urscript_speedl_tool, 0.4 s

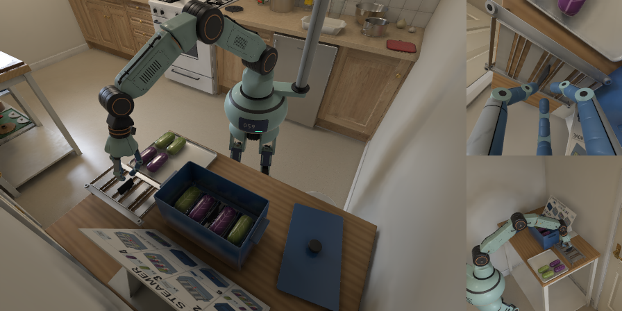R -358 620 507, -15 96 -23, 85 0 -53, 24, tips 0 -20 146, 17 10 147, -17 10 146. Base. Camera 750, 0 72 69, 100 0 0

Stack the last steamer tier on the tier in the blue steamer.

speedl(in_tool([-0.004, -0.004, 0.055, -0.02, -0.02, 0.00]), a=5)
rq_move(212)
set_thumb([0.000, 0.000, 0.000])
set_index([0.000, 0.000, 0.000])
set_middle([0.000, 0.000, 0.000])
set_base([0.000, 0.000, 0.000])
